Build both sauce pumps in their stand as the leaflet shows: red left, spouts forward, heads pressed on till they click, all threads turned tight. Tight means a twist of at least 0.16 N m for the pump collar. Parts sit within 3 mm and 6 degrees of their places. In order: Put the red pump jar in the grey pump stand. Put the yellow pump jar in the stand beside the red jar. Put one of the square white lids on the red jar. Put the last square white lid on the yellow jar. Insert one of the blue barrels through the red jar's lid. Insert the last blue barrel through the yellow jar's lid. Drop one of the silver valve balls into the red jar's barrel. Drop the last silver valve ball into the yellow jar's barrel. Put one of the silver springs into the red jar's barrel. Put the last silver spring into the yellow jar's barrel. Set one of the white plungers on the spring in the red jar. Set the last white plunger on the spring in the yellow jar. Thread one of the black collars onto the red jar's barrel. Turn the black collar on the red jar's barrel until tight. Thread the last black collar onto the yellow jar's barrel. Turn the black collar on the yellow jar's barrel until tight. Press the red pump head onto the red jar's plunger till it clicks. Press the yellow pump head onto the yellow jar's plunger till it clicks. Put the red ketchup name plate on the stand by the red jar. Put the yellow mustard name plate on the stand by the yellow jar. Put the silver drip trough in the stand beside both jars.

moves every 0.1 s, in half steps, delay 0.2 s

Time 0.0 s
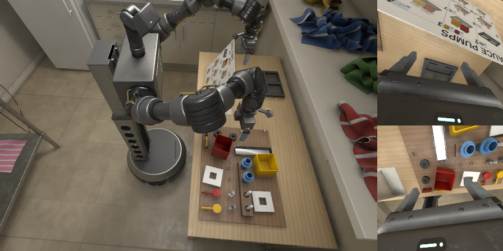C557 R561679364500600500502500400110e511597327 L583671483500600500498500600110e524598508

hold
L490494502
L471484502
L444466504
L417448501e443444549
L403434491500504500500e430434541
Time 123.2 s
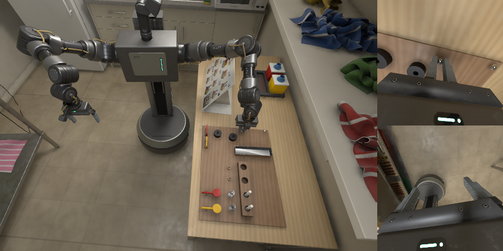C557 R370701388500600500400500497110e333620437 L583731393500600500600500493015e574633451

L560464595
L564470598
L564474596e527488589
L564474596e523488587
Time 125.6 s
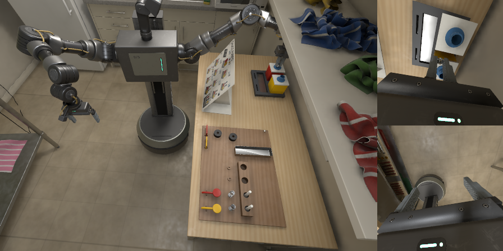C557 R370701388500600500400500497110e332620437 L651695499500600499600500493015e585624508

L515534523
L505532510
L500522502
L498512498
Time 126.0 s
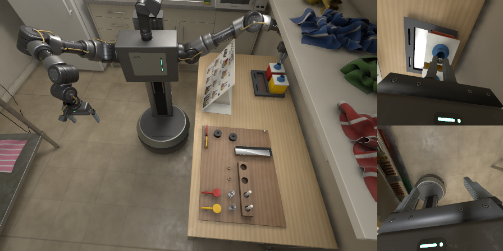C557 R370701388500600500400500497110e333620437 L658698509500600500600500493015e590631507

L500506500
L500504500
hold
hold
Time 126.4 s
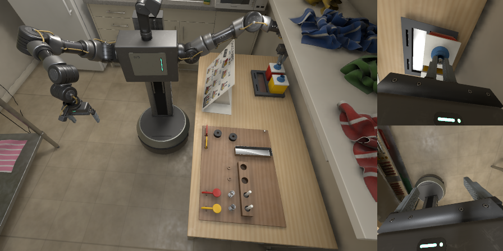C557 R370701388500600500400500497110e333620437 L658701509500600500600500493015e590631508

hold
L498500500500500500512
hold
L500500500
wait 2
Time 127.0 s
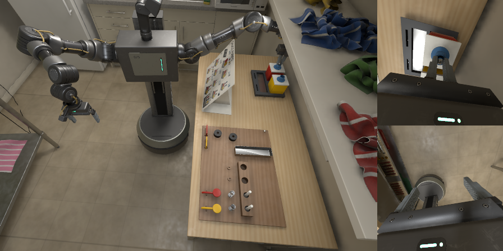C557 R370701388500600500400500497110e333620437 L658701509500600500600500493025e590631509

hold
L498490498
L498474494
L495462484500502500508
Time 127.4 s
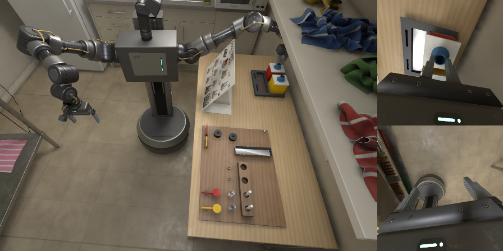C557 R370701388500600500400500497110e333620437 L658701509500600500600500493027e590631508

L490466473500504500500
L481480453500510500500
L474494427500516500500
L466506406500520500500
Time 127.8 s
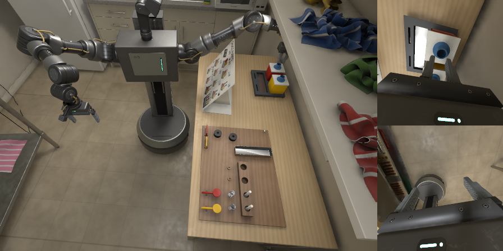C557 R370701388500600500400500497110e333620437 L657695506500600500600500492032e589629505

L461512392500520500500
L461514388500520500500e485478479
L461516388500518500500
L461518388498520500500
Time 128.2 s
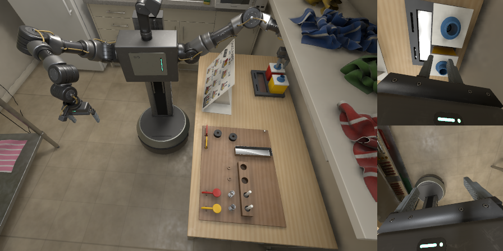C557 R370701388500600500400500497110e333620437 L651696490500600500598500481035e586624503

L459520388498522500500
L461522388498524500500
L461524388500524500500
L461526390498524502500
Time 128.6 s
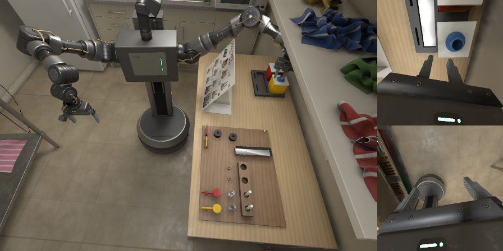C557 R370701388500600500400500497110e333620437 L643700466500600500594500466035e584621494

L461526390498522502500
L461526390498522500500
L461526390500522500500
L461528390498520500500
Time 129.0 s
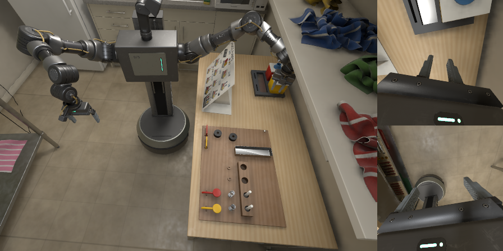C557 R370701388500600500400500497110e333620437 L636704447500600500588500453035e583623485

L461528390498520500500
L463526390498520500500
L461526388498522500500
L463526392498522500500
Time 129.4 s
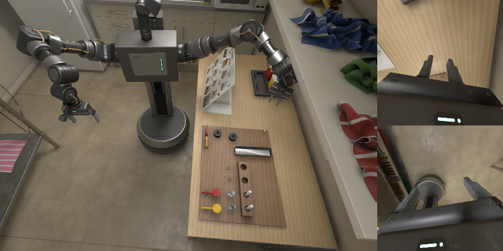C557 R370701388500600500400500497110e333620437 L629710426500600500581500441035e581626471

L464524398498520500500
L471520414500518500500
L478516435500516500500
L485522455498512500500
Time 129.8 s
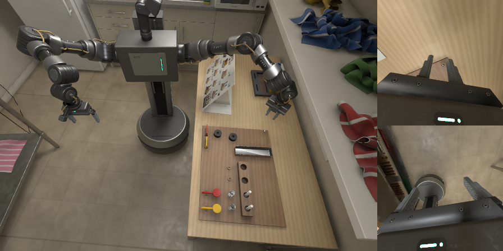C557 R370701388500600500400500497110e333620437 L622715405500600500572500430035e576632454

L490534469
L495542480
L497540490
L500530496
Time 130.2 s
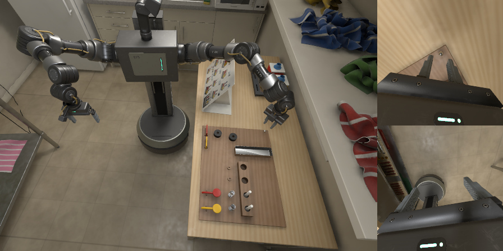C557 R370701388500600500400500497110e333620437 L618720394500600500566500425035e573637446

L500516500
L500508502
hold
hold
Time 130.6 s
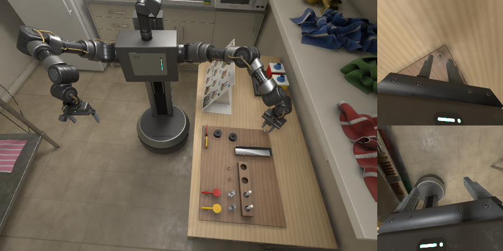C557 R370701388500600500400500497110e332620437 L618726393500600500566500425035e574641445

hold
L500512502
L500522504
L500532504
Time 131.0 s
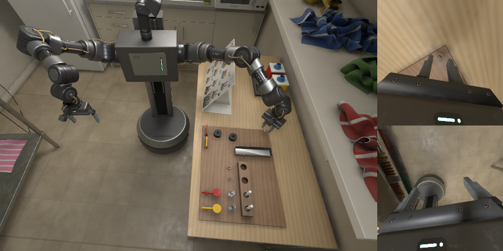C557 R370701388500600500400500497110e332620437 L618726393500600500566500425035e574641445

L502528502
L500522500
L500512500
hold
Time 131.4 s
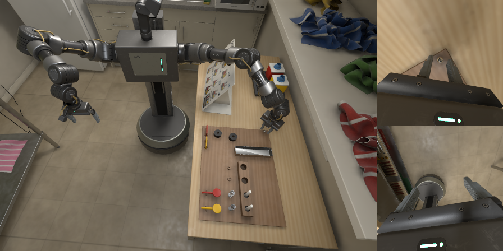C557 R370701388500600500400500497110e333620437 L618732394500600500566500425035e575644445

hold
hold
L500500500500500500477
hold
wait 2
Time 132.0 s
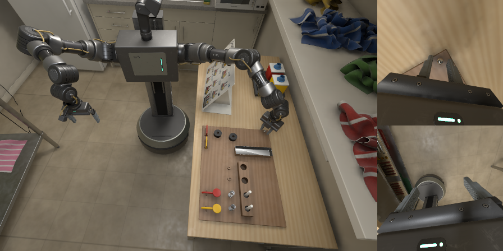C557 R370701388500600500400500497110e333620437 L618733394500600500566500425035e576644445

hold
L500500500500500500495
hold
L500500500500500500495
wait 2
L500496502
L500490502
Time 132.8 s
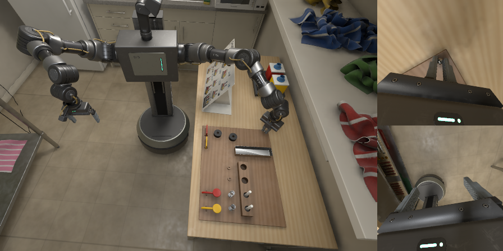C557 R370701388500600500400500497110e333620437 L618733394500600500566500425014e576645445

L503466510
L509442523
L521434553
L535442582
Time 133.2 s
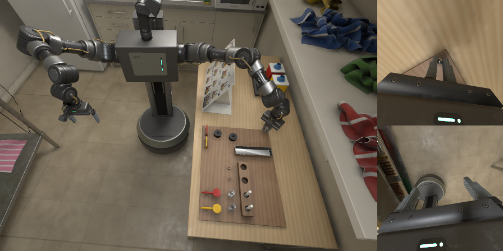C557 R370701388500600500400500497110e333620437 L619727395500600500566500425014e575641447

L544454600
L546458605
L546460605
L544460604
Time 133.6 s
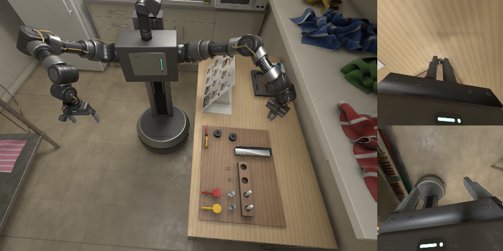C557 R370701388500600500400500497110e333620437 L626717413499600499566500425014e580632461

L544460604
L544460604
L546460605
L546460605
